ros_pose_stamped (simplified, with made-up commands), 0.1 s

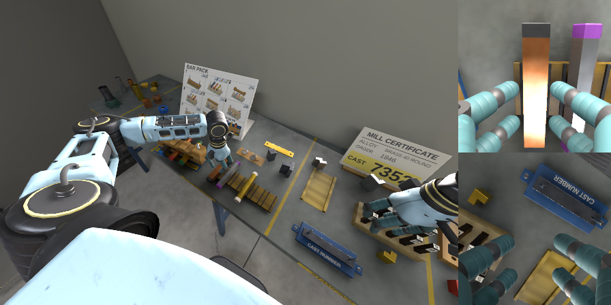R 401 -239 181, 0 0 -100, -40 91 0, 35, tips 18 -26 131, 19 25 131, -19 25 131, -19 -25 131. L 432 256 50, 0 1 -100, -13 -99 -1, 27, tips 19 22 132, 19 -22 131, -19 -22 131, -19 22 131. Base. Head 29 50. Camera 121 38 580, 57 31 -76, 48 -88 0
right_pose: {position: {x: 0.4008, y: -0.2392, z: 0.1809}, orientation: {x: 0.207, y: -0.978, z: 0.001, w: 0.000}}
right_gripper: {position: 0.0346}
right_thumb: {thumb_x: 0.0182, thumb_y: -0.0256, thumb_z: 0.1308}
right_index: {index_x: 0.0186, index_y: 0.0252, index_z: 0.1313}
right_middle: {middle_x: -0.0186, middle_y: 0.0252, middle_z: 0.1310}
right_ring: {ring_x: -0.0186, ring_y: -0.0251, ring_z: 0.1305}
left_pose: {position: {x: 0.4318, y: 0.2564, z: 0.0503}, orientation: {x: -0.998, y: 0.063, z: 0.001, w: 0.003}}
left_gripper: {position: 0.0275}
left_thumb: {thumb_x: 0.0186, thumb_y: 0.0217, thumb_z: 0.1316}
left_index: {index_x: 0.0186, index_y: -0.0220, index_z: 0.1311}
left_middle: {middle_x: -0.0186, middle_y: -0.0223, middle_z: 0.1309}
left_ring: {ring_x: -0.0186, ring_y: 0.0222, ring_z: 0.1312}
base: {forward: 0.0000, left: 0.0000, turn_left: 0.000}
head: {pan: 0.504, tilt: 0.867}

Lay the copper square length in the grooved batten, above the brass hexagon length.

right_pose: {position: {x: 0.4012, y: -0.2394, z: 0.1807}, orientation: {x: 0.207, y: -0.978, z: 0.002, w: 0.001}}
right_gripper: {position: 0.0343}
right_thumb: {thumb_x: 0.0182, thumb_y: -0.0257, thumb_z: 0.1307}
right_index: {index_x: 0.0186, index_y: 0.0251, index_z: 0.1314}
right_middle: {middle_x: -0.0186, middle_y: 0.0247, middle_z: 0.1312}
right_ring: {ring_x: -0.0186, ring_y: -0.0252, ring_z: 0.1305}
left_pose: {position: {x: 0.4306, y: 0.2564, z: 0.0308}, orientation: {x: -0.998, y: 0.063, z: 0.002, w: 0.003}}
left_gripper: {position: 0.0280}
left_thumb: {thumb_x: 0.0186, thumb_y: 0.0219, thumb_z: 0.1316}
left_index: {index_x: 0.0186, index_y: -0.0223, index_z: 0.1314}
left_middle: {middle_x: -0.0186, middle_y: -0.0223, middle_z: 0.1316}
left_ring: {ring_x: -0.0186, ring_y: 0.0227, ring_z: 0.1316}
base: {forward: -0.0001, left: 0.0000, turn_left: 0.000}
